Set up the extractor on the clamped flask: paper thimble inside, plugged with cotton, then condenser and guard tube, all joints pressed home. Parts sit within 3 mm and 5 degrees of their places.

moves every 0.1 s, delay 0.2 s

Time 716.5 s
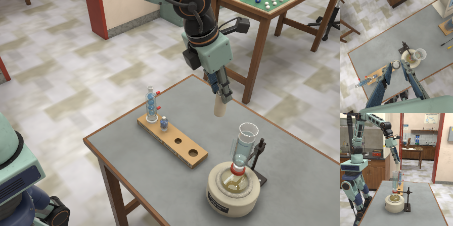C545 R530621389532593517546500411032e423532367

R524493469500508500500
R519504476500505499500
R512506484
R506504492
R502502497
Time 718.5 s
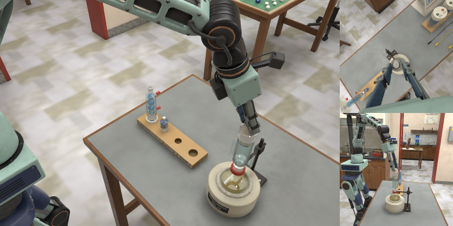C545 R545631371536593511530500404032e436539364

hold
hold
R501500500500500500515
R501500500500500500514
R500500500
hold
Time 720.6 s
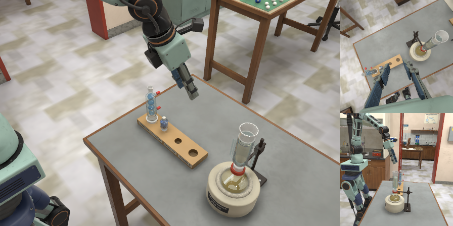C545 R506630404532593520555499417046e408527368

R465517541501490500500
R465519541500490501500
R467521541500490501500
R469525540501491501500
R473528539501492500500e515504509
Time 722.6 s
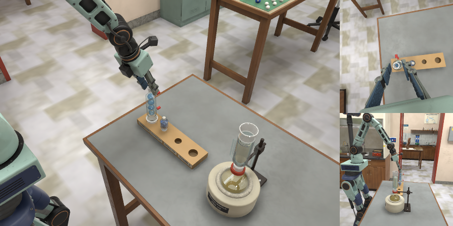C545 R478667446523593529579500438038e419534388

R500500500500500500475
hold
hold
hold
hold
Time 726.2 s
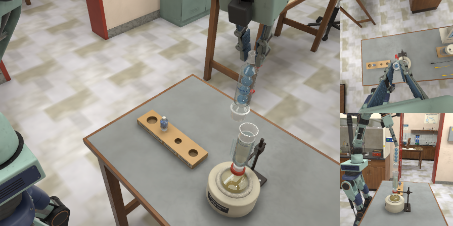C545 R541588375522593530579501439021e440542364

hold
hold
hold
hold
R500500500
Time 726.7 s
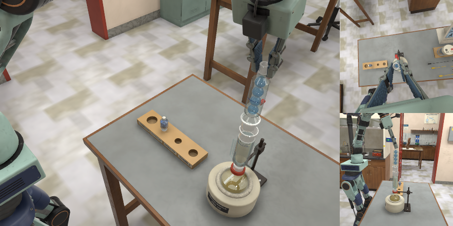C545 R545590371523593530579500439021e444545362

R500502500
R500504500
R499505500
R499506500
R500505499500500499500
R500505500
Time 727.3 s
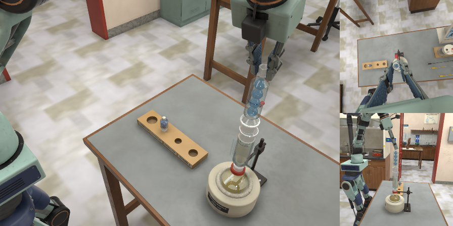C545 R545592371523593530579500439021e443545362

R499506500
R500506500500500500500
R500505500
R500505500500500499500
R500505500
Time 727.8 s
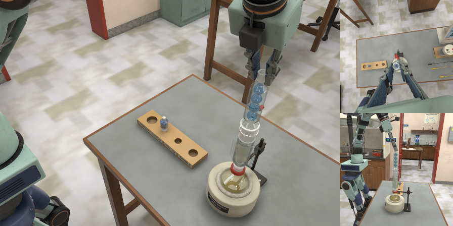C545 R545595371524592530579499439021e442543363

R499504500
R500505500
R500506500
R500506500
R500505500
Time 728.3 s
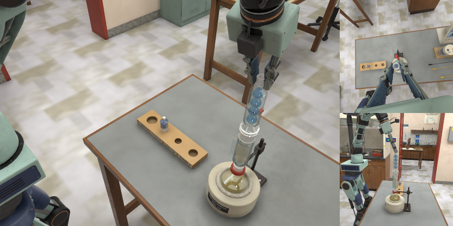C545 R545598371525592530579498439021e441542363

R500505500
R500505500
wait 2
R499501500
R500499500
R499498500
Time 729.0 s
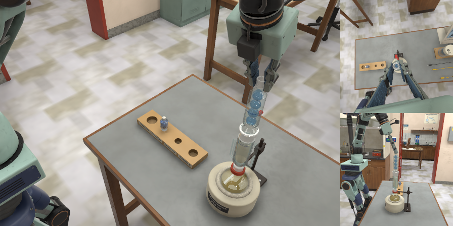C545 R546599371526592530579498439021e441542363

R499498500
hold
hold
R499498500500500500523
hold
hold
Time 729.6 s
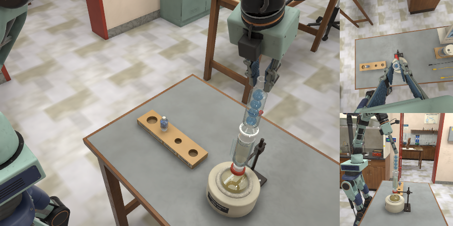C545 R546599371525592530579498439021e441543363

hold
hold
hold
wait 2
R497490497
R493479494500500500506
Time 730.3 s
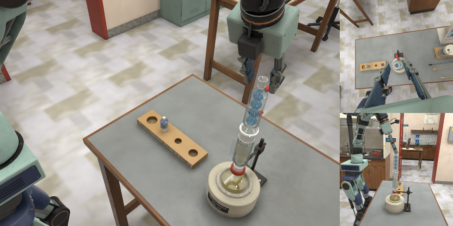C545 R546599371525592530579498439044e441543363

R486472493
R479475497
R470489507500501500500
R464506518
R462519526
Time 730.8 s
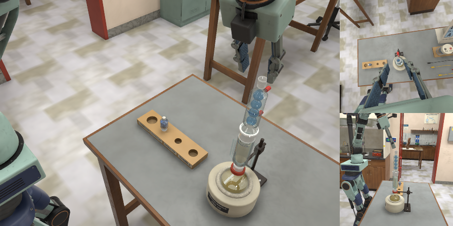C545 R541590369525592530579498439050e436539362

R464526528500500501500
R466533529500501502500
R468535529
R470536529
R471538529500501501500
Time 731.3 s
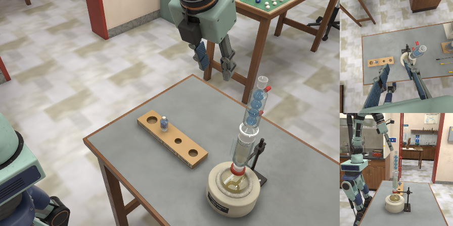C545 R520599381526592530578499437050e414529366

R473539529
R475540529
R476540528499501501500
R476541528
R478542528500501501500
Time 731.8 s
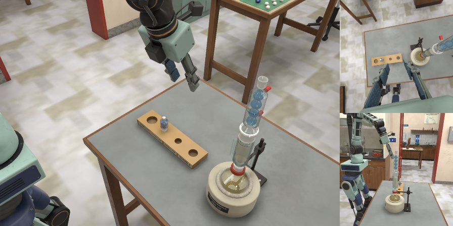C545 R505620397525592529577499436050e404526367

R479543528
R481544528
R483544527500501501500
R485546527
R487547526
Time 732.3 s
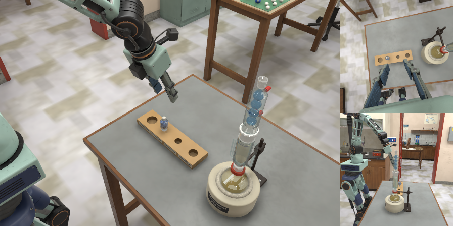C545 R492643412525593528576499435050e406527371

R489549525
R493548523500501500500e536517516
R499546520
R503542517
R505530511
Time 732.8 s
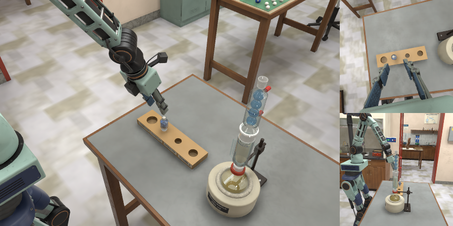C545 R485669425524593527575500434050e422533381

R504517505
R503507502
hold
hold
hold
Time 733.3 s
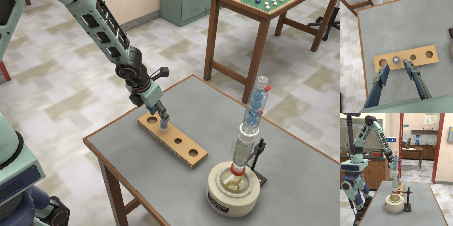C545 R486683430524593527575500433050e435541385

R503508502
R506517504
R508525506
R508527507500500500494
R506523507
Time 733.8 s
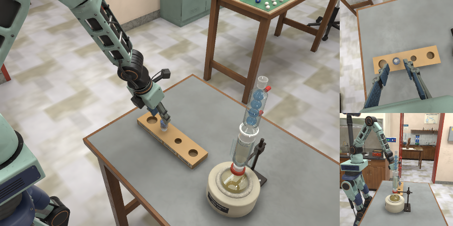C545 R487686431524593527575500434050e438544386

R504518505
R502510502
R501503501
hold
R500499500500500500476
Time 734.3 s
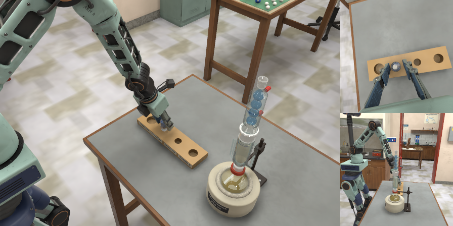C545 R490698434524593527575500434044e447553388

hold
hold
hold
hold
hold
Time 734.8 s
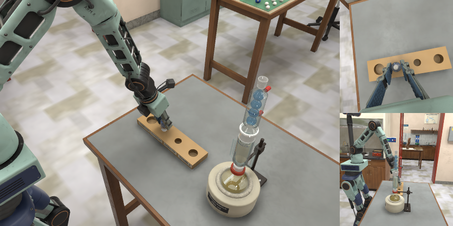C545 R491698434524593527575500434029e447553388

hold
hold
R500491500
R500480500
R501467498500501500500
R504460495500503500500
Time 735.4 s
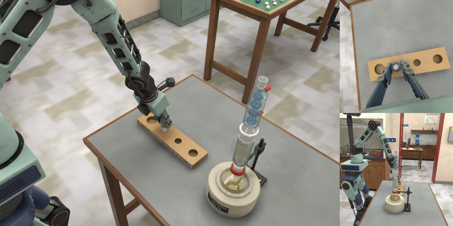C545 R491695434524593527575500433028e446552388

R508455490500504500500
R511451487500504500500e464476496
R512451484500505501500e468480494
R514452482499506501500e470483493
R516452482499506500500e474486492
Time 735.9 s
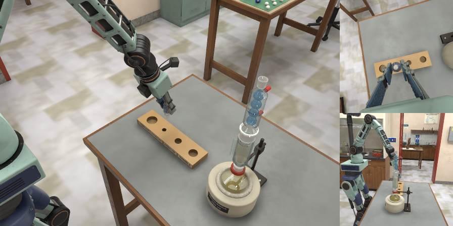C545 R495672430526593526571500429028e429539387

R517453481499506500500
R517454480500506500500
R518454479500507500500
R518453478500507500500
R518454478499507500500
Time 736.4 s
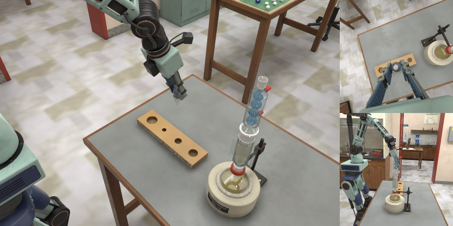C545 R503646420528593523562500422028e416531382

R519456478499507500500
R520456478500507500500
R520457477500507500500
R520457475500507499500
R520459476500507499500
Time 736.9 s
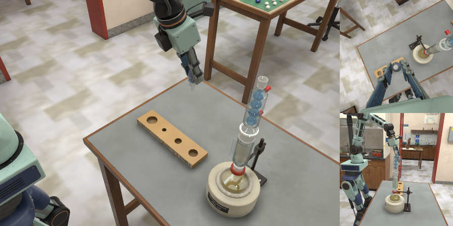C545 R513624409530593519552500415028e411529377

R521459476500507500500
R522460474500506500500
R523461473500506500500
R524462472500506500500
R525465470499506500500
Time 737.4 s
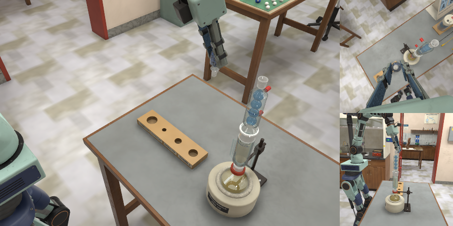C545 R526598395533593515540500408028e414530376

R527469469500505499500
R528473467500504499500
R526484469500503499500
R522495475500503500500
R515500485
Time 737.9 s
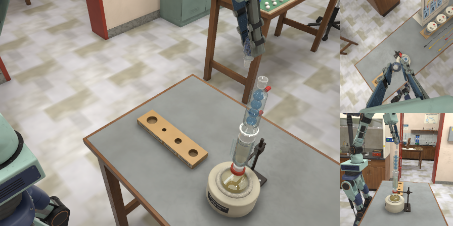C545 R539582380534593511532500405028e429536375

R508501492
hold
R500500500500500499500
R500501500
hold
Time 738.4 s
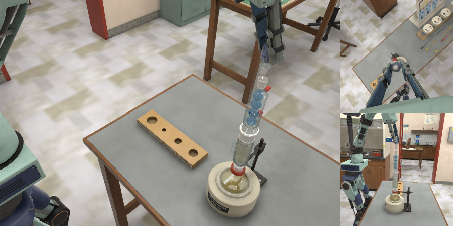C545 R546581372534593511529500404028e438541373

hold
R500503500
R500507499499500499500
R501509499499500498500
R500509500499500498500
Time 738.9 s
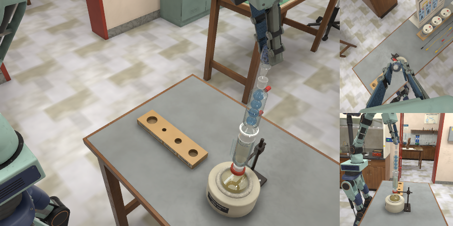C545 R546582372535593511529500404028e438541373

R500509500499500498500
R500509500
R500509500499500499500
R501509500
R500507500
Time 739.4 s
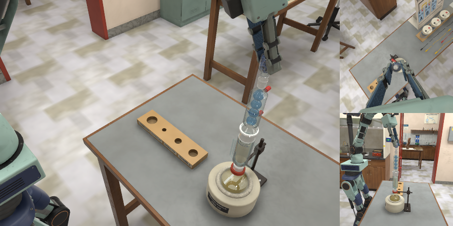C545 R546587372538592509529498404028e434538374

R500505500
R501505500
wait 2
R500502500
R500499500
hold
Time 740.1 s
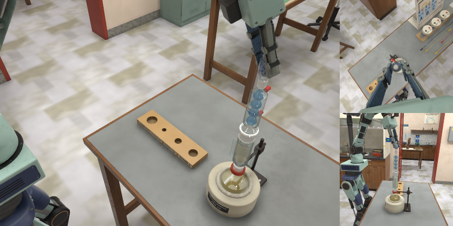C545 R546589372538592509529497404028e433538375

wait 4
R500498500
hold
hold
R499498500500500499521
hold
R499499500500500500500
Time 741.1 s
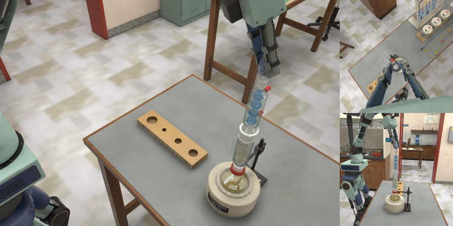C545 R546589372537592509529497404028e433538375

hold
hold
hold
hold
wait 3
R500501500
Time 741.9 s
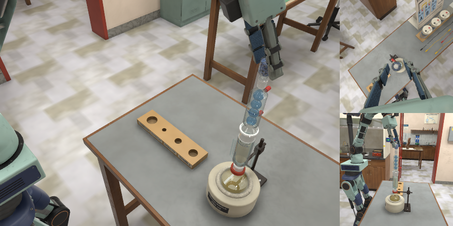C545 R546588372538592509529497404050e433538374

hold
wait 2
R493495498500500500540
R483490496
R471485494
R462484492
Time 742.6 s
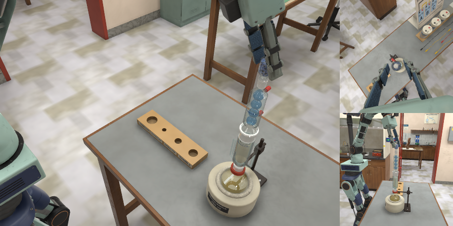C545 R545588372538592509529497404052e432537374

R456488491
R453493490
R454497490
R458499491
R468500493
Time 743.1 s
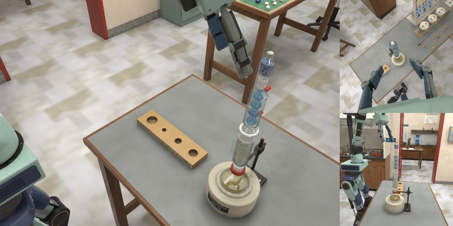C545 R525581367539592509529497404090e410528369

R478500496
R490501498
hold
hold
hold
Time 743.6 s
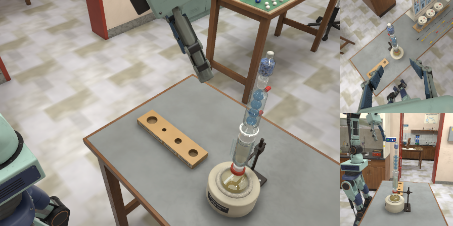C545 R509581363539592509530497405090e395525362

hold
hold
hold
hold
hold
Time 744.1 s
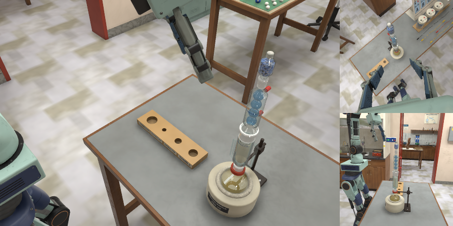C545 R510581364538592509530497405090e395525363

hold
hold
hold
hold
hold
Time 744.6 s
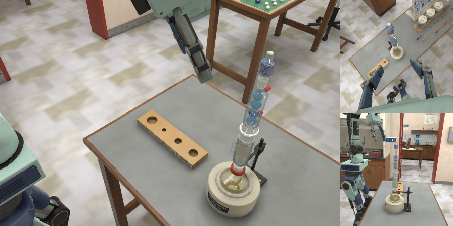C545 R510581364538592509530497405090e395525363

done
